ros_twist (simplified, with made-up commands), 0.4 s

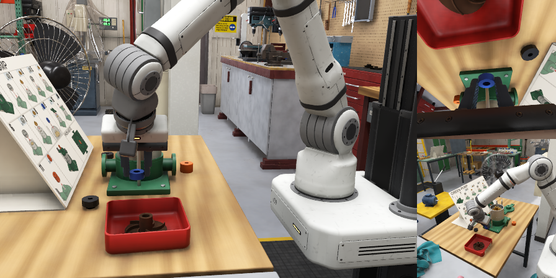R 536 146 72, 0 -50 -87, 100 0 0, 28. Camera 516 869 319, -16 -96 -25, -99 15 3

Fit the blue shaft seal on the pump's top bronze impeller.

twist: {linear: {x: -0.002, y: -0.030, z: 0.222}, angular: {x: 0.01, y: -0.01, z: -0.31}}
gripper: {position: 0.000}
